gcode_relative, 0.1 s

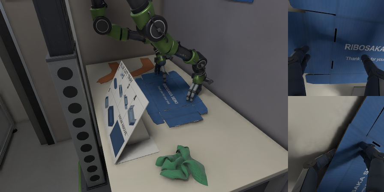R 553 -121 17, -18 -10 -98, -85 -49 21, 50, tips 0 -3 142, 12 62 148, -12 66 148. L 422 101 72, -1 -4 -100, -3 -100 4, 125, tips 0 71 146, 12 -71 147, -12 -71 147. Base. Camera -3 -937 625, 24 81 -53, 95 -30 -4

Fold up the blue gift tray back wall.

T1 G91 G1 X0.0 Y0.0 Z0.0 A0.0 B0.0 C0.0 S35.7
T2 G91 G1 X-0.6 Y-10.6 Z-0.8 A0.3 B0.0 C-0.2 S124.6
